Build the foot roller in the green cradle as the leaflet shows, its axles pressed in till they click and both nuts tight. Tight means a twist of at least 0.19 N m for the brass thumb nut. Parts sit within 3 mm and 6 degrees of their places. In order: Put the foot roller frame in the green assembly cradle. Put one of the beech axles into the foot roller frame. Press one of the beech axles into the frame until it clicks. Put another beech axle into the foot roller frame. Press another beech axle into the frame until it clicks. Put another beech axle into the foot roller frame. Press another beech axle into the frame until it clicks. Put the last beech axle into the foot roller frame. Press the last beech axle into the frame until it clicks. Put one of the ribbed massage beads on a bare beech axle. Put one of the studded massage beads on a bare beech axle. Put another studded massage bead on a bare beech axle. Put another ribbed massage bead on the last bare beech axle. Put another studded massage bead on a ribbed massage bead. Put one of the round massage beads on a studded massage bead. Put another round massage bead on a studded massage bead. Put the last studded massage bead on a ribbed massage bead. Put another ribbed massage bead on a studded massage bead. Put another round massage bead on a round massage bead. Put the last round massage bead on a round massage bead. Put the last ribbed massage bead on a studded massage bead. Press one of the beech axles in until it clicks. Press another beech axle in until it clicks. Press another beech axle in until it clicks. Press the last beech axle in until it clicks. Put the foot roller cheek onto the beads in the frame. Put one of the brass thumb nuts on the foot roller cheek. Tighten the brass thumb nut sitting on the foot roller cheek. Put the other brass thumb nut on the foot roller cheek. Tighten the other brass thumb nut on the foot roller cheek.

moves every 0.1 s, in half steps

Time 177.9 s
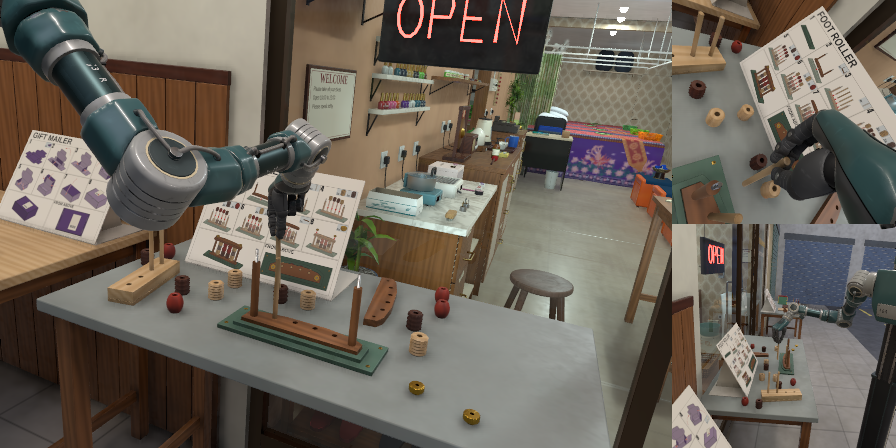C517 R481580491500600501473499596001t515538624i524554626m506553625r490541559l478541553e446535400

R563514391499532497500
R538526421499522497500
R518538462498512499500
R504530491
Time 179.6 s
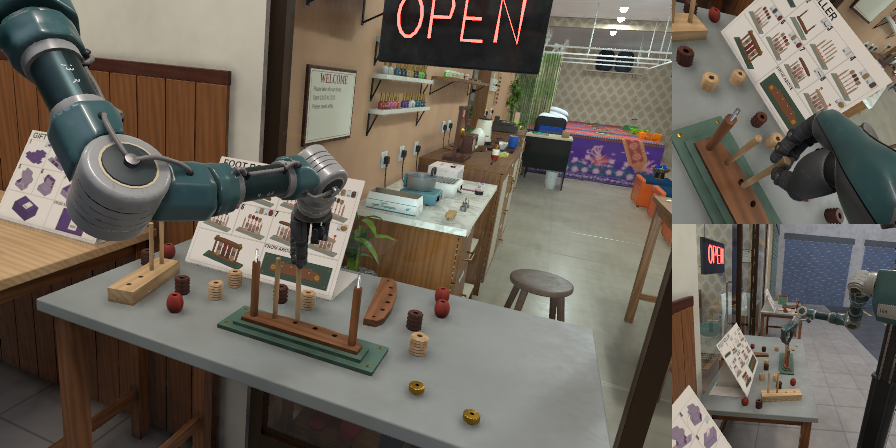C517 R491587474499600503489496599001t515538624i524554626m506553625r490541559l478541553e439536392

R498500495508500506500
R499502497508500506500
R500504500506500505500
R498504499
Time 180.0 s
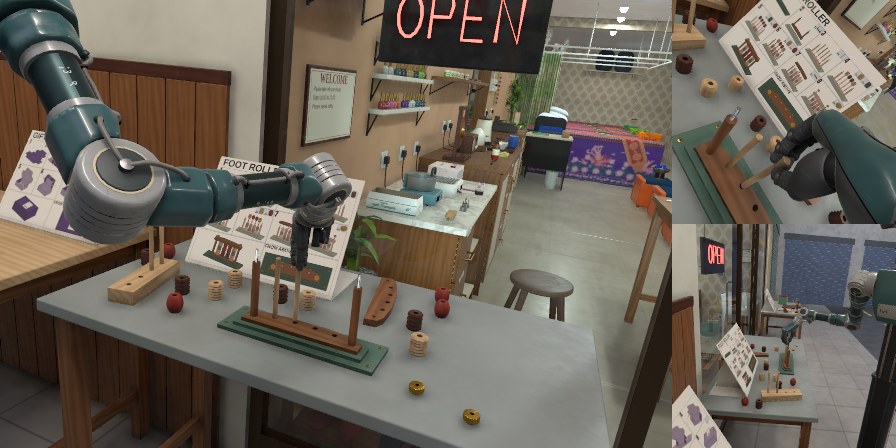C517 R491588473495600509490491599001t515538624i524554626m506553625r490541559l478541553e438538392

hold
hold
Rt502504499i499496498m500499499
hold
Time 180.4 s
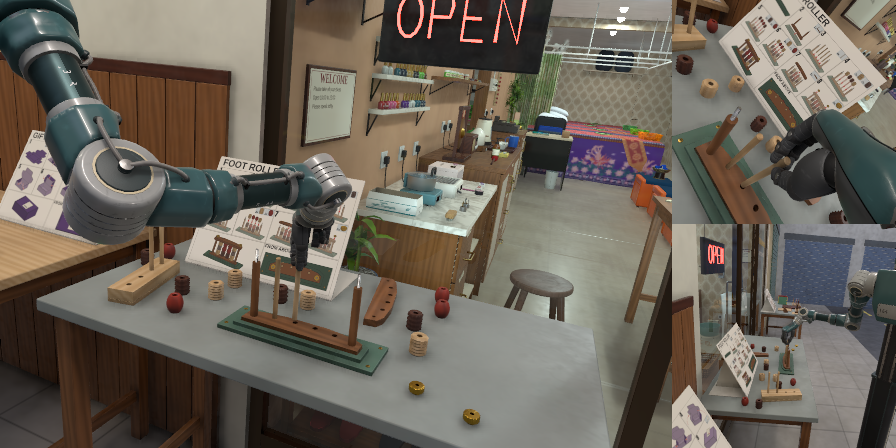C517 R490588473495600509490491599001t515538624i524554626m506553625r490541559l478541553e438538392

hold
R498498499t501503499i499497499l500500501
Rm500499500r500500501
hold
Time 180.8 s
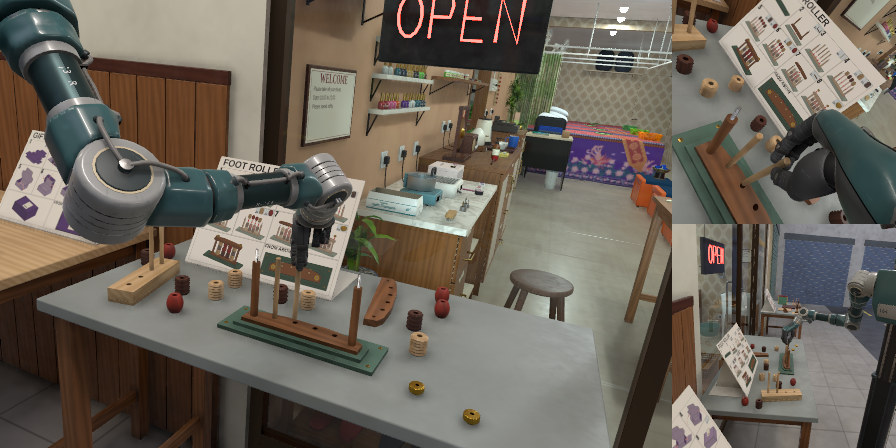C517 R491588473495600509490491599002t515537624i524554625m506553625r490541560l478541554e438538392

Rl501499501
R497500501
R498502499
R501502498
